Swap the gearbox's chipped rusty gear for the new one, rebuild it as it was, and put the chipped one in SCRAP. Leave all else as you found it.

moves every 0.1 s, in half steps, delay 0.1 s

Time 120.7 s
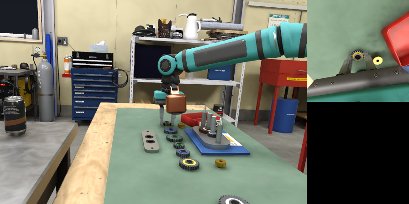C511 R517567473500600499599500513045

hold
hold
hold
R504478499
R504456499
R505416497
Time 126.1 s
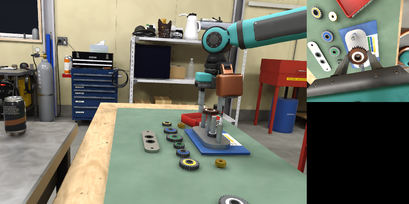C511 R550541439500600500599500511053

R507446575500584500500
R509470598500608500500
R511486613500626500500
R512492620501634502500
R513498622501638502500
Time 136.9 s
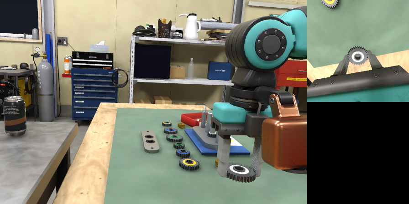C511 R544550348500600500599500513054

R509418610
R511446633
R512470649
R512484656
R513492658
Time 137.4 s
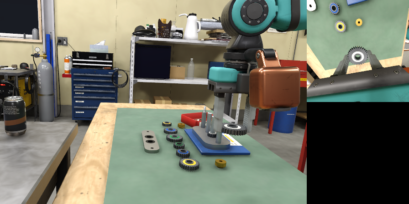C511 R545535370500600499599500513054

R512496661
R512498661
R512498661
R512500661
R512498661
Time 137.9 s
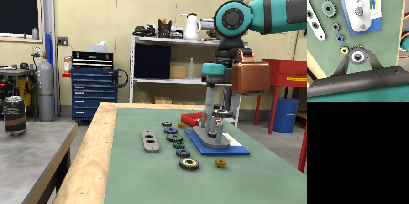C511 R547534400500600499599500513054

R512498661
R513500658
R512506649
R512516632
R509530595
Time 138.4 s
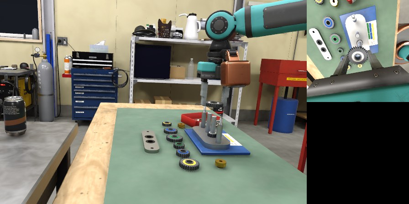C511 R549535429500600499599500513054

R506538559
R504532527
hold
R502506503
hold
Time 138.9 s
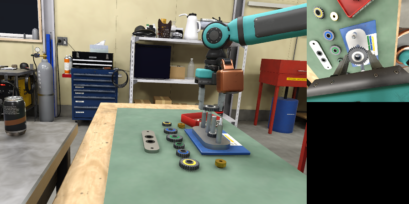C511 R550541439500600500599500513054

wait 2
R502504499501510502500
R502514499501520502500
R503534498501520502500
R503554498
R504576499
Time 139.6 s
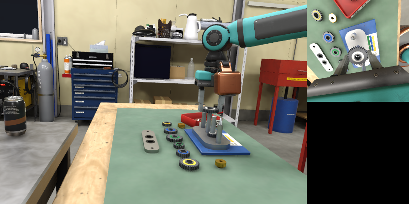C511 R550543439500600500600500506054

R502590499
R503582501
R503562498
R502534499
R503516498
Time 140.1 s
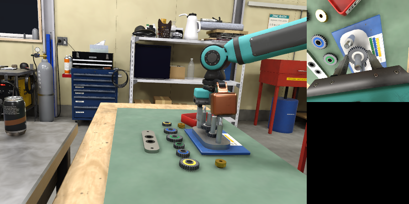C511 R550558439500600500600500503054

hold
hold
hold
R503498501500500500511
hold
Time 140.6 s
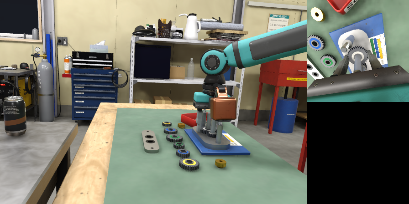C511 R550560439500600500600500503054

hold
hold
R502494499
R502482499
R502464499
R502430499
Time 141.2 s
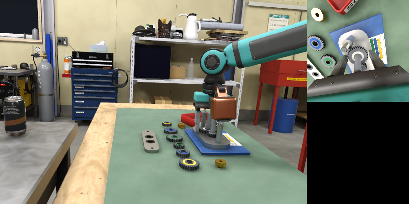C511 R550560439500600500600500503065

R500400500
R496384505
R487388516500498500496
R464416539
R438448566500494500493
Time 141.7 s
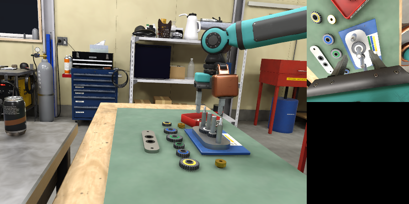C511 R549542440500600500600500504061

R416474586500494500500
R405492598500492500496
R399500605500492500500
R400508606500492500497
R403526602500492500500
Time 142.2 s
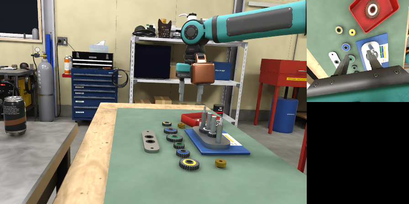C511 R533538456500600499600500508050

R411550594501492502500
R431578576
R449596556501496502500
R471592532
R485574517
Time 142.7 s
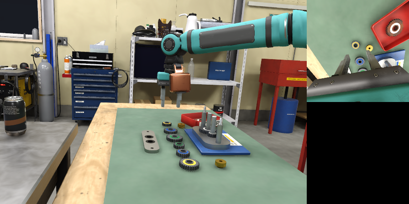C511 R519548471500600499599500512050

R495546506
hold
hold
hold
hold
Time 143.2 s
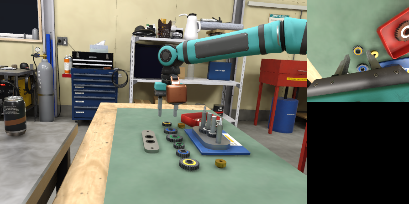C511 R517558473500600500599500512050

hold
R503516498
R504534499
R504550499
R503552501
R502540499
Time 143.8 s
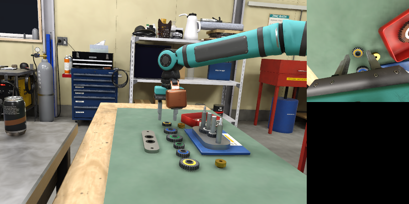C511 R517563473500600500599500512050

hold
hold
hold
hold
R503498501500500500460
R503498501500500500460
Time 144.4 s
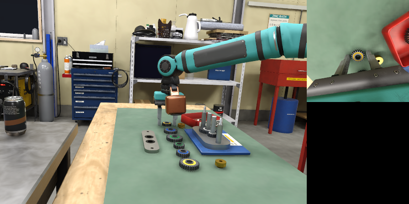C511 R517567473500600500599500512050

R503498501500500500460
R502498499500500500490
R502498499500500500490
R503498498500500500490
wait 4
R502480499
R502458499
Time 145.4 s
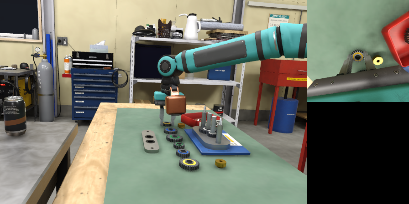C511 R517567473500600500599500512032

R502422499
R503390498
R512370492
R523364480
R544374458
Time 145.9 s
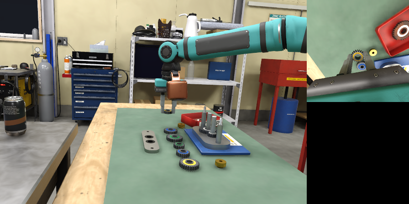C511 R517554473500600499599500512032

R564392435
R587422412
R603450396
R612474388
R616490385
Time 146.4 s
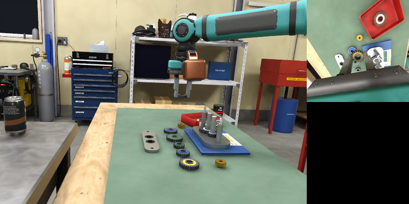C511 R530535459500600500599500512032

R611502389
R598512399
R573526426
R546538454
R523532477
